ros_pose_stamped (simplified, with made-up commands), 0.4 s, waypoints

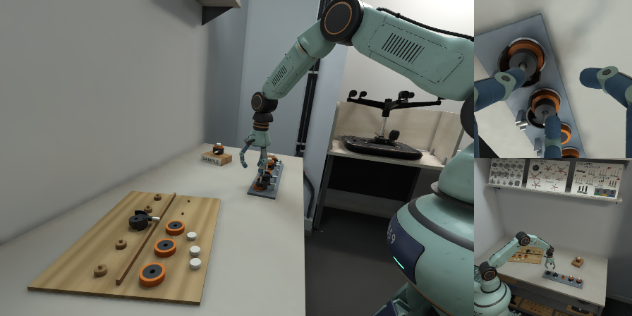R 481 -354 99, 4 -4 -100, 69 -72 5, 60, tips 0 -38 147, 33 19 146, -33 19 147. Base. Camera 341 527 391, 23 -93 -29, -96 -26 9
pose: {position: {x: 0.4812, y: -0.3540, z: 0.0988}, orientation: {x: 0.928, y: 0.371, z: 0.010, w: 0.023}}
gripper: {position: 0.0598}
thumb: {thumb_x: 0.0000, thumb_y: -0.0382, thumb_z: 0.1470}
index: {index_x: 0.0329, index_y: 0.0185, index_z: 0.1463}
middle: {middle_x: -0.0327, middle_y: 0.0186, middle_z: 0.1466}
base: {forward: 0.0000, left: 0.0000, turn_left: 0.000}

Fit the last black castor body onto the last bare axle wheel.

pose: {position: {x: 0.5521, y: -0.2259, z: 0.0983}, orientation: {x: 0.917, y: 0.399, z: 0.017, w: 0.016}}
index: {index_x: 0.0334, index_y: 0.0187, index_z: 0.1463}
middle: {middle_x: -0.0326, middle_y: 0.0186, middle_z: 0.1467}
